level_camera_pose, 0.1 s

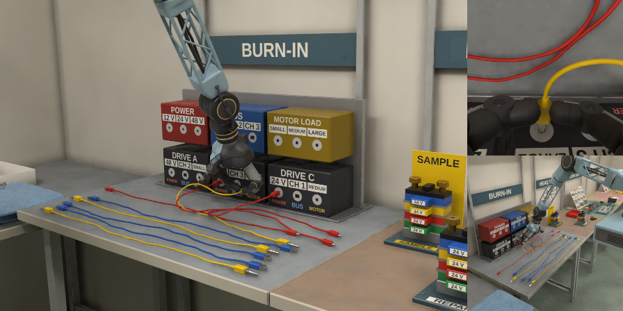R 13 432 1611, 20 92 34, -77 -7 63, 7, tips 0 -17 157, 30 127 155, 0 14 159, -30 126 156. Camera 1330, -1 20 98, 100 3 0
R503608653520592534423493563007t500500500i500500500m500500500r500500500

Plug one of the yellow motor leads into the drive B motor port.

R505608655519592534422493562000t500518489m500472482
